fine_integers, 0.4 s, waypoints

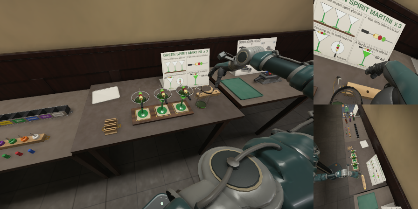R 357 -675 1042, 12 13 -98, 76 -65 1, 96, tips 15 -12 123, 24 106 124, 6 106 126, -10 40 66, -22 39 60. Base. Head -38 46. Camera 114 -56 1420, 55 -42 -72, -61 -79 0
35701,-67547,104160,-27803,-12851,-2497,9600,1528,-1234,12299,2394,10563,12414,599,10632,12553,-1013,3985,6649,-2153,3928,5955,0,0,0,-6589,7985

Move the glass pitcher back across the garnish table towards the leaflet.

36573,-66484,97216,-27799,-12847,-2485,9583,1530,-1167,12319,2360,10569,12411,531,10634,12476,-1017,3991,6647,-2132,3936,5949,1,-7,4,-6563,7988
